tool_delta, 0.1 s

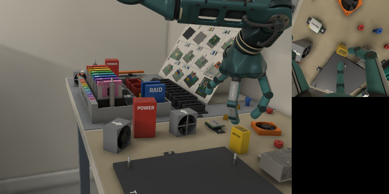R 225 237 623, 9 99 4, 43 0 -90, 103, tips 0 -116 131, 28 16 153, -27 16 153. Base. Camera 331, 1 32 95, 100 -3 0

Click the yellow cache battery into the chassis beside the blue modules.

R500500518500500500499t500500501i500500500m500500500 B500500500
